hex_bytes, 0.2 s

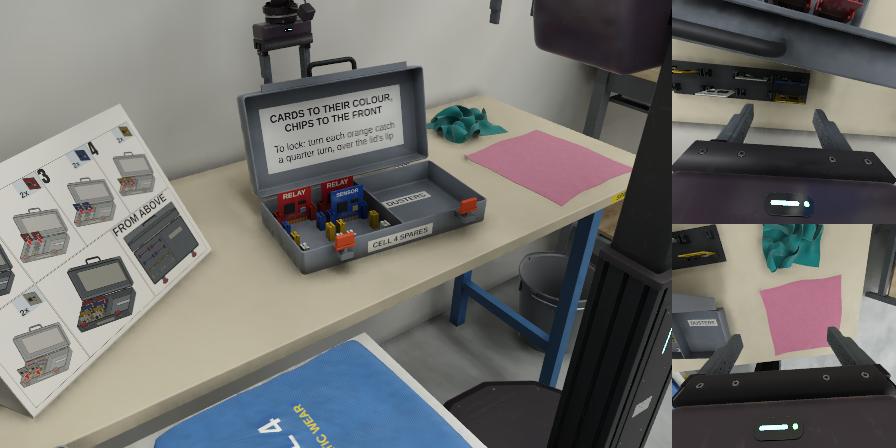R 385 309 1341, 0 100 0, 86 0 52, 110. L -101 416 1217, 6 99 -9, -83 0 -56, 77. Base. Camera 638, 0 53 85, 100 0 0

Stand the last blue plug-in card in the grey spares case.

8008008008008008000007DE8719E98008008004CE800800800
